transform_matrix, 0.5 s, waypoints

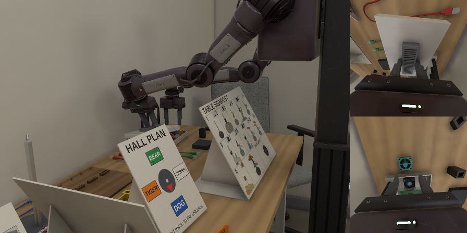R 597 -175 61, 0 0 -100, -100 -8 0, 53. L 562 71 112, -18 -31 -93, 98 -16 -14, 35. Base. Camera -179 1246 484, 46 -86 -24, -88 -47 -3
right matrix: 0.081 -0.997 -0.002 0.597 -0.997 -0.081 0.001 -0.175 -0.001 0.002 -1.000 0.061; gripper: 0.053
left matrix: 0.105 0.978 -0.183 0.562 0.936 -0.159 -0.314 0.071 -0.336 -0.138 -0.932 0.112; gripper: 0.035
base: 0.000 0.000 0.000

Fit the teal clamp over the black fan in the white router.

right matrix: 0.092 -0.996 0.003 0.606 -0.996 -0.092 0.003 -0.210 -0.002 -0.003 -1.000 0.063; gripper: 0.030
left matrix: 0.105 0.978 -0.183 0.563 0.936 -0.159 -0.313 0.071 -0.335 -0.138 -0.932 0.112; gripper: 0.000
